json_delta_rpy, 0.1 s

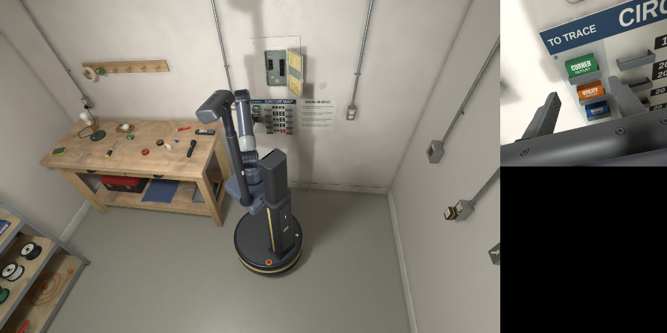R 483 -413 1039, 59 -77 -25, -80 -61 0, 66. Base. Camera -884 628 2306, 56 -37 -74, -66 -74 -13

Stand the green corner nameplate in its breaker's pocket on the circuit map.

{"arm": {"position": {"x": 3.3, "y": -4.6, "z": -0.3}}}
